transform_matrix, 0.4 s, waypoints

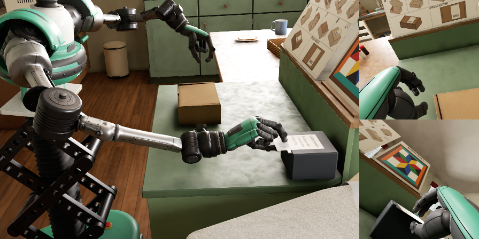R 713 -356 79, 87 4 -48, 48 2 88, 17, tips 15 31 125, 24 63 126, 6 62 126, -10 40 66, -22 39 60. L 526 162 151, 12 -35 -93, -95 -31 -1, 19, tips 15 -31 123, 24 -66 125, 6 -66 125, -10 -40 65, -22 -39 59. Base. Camera 536 -1267 567, -7 91 -42, 100 5 -5
right matrix: -0.049 0.483 0.874 0.713 0.999 0.024 0.043 -0.356 0.000 0.875 -0.484 0.079; gripper: 0.017; thumb: 0.015 0.031 0.125; index: 0.024 0.063 0.126; middle: 0.006 0.062 0.126; ring: -0.010 0.040 0.066; little: -0.022 0.039 0.060
left matrix: 0.289 -0.949 0.124 0.526 -0.881 -0.315 -0.353 0.162 0.374 -0.007 -0.927 0.151; gripper: 0.019; thumb: 0.015 -0.031 0.123; index: 0.024 -0.066 0.125; middle: 0.006 -0.066 0.125; ring: -0.010 -0.040 0.065; little: -0.022 -0.039 0.059
base: 0.000 0.000 0.000

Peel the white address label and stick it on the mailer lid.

right matrix: -0.049 0.483 0.874 0.713 0.999 0.024 0.043 -0.356 -0.001 0.875 -0.484 0.079; gripper: 0.000; thumb: 0.015 0.039 0.125; index: 0.024 0.053 0.126; middle: 0.006 0.052 0.126
left gripper: 0.026; thumb: 0.015 -0.027 0.125; index: 0.024 -0.068 0.126; middle: 0.006 -0.067 0.126; ring: -0.010 -0.041 0.065; little: -0.021 -0.039 0.059
